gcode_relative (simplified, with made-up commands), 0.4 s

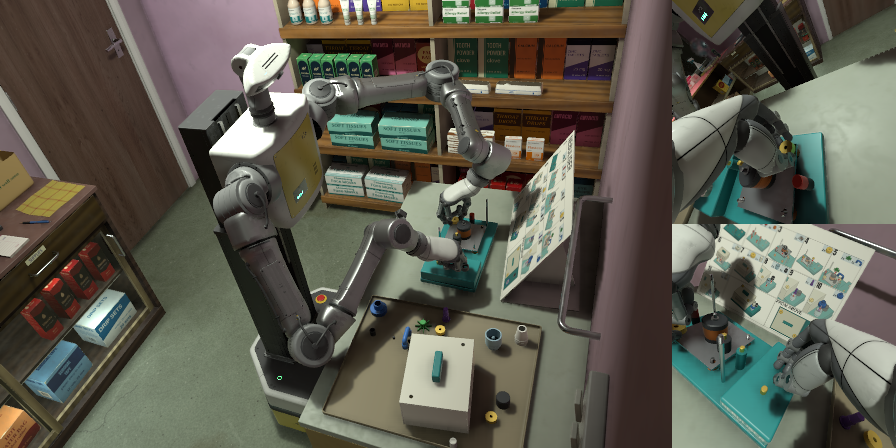R 537 -37 62, 3 30 -95, 98 20 9, 5, tips 17 40 134, 26 61 136, 7 60 135, -11 44 71. L 506 160 52, 0 -2 -100, 90 44 0, 17, tips 16 -35 133, 25 -68 135, 6 -69 135, -11 -44 67. Base. Camera 831 -1061 1168, -39 65 -65, 91 37 -18

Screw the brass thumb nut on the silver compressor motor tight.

T1 G91 G1 X0.0 Y-0.5 Z0.0 A0.0 B0.0 C0.0 S13.6
T1 M100 (middle) 0.7 1.2 0.0
T2 G91 G1 X-0.2 Y-1.7 Z0.6 A0.0 B0.2 C-34.3 S2.3
T2 M100 (thumb) -0.9 6.1 2.2
T2 M100 (index) 0.2 -2.6 0.8
T2 M100 (middle) 0.0 -3.9 1.2
T2 M100 (ring) 0.0 0.0 -0.2
